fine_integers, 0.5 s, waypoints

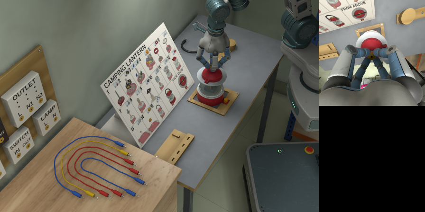R 477 -45 178, 1 0 -100, -100 2 -1, 18, tips 0 -19 156, 18 0 157, 0 18 157, -18 0 157. Base. Camera 673 1286 1370, 1 -68 -73, -100 2 -3
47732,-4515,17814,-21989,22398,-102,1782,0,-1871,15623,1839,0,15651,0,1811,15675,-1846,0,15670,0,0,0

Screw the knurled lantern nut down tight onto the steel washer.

47732,-4520,17390,-21988,22398,-102,286,0,-192,14734,-701,0,14105,0,-820,14038,780,0,14037,-2,0,-4
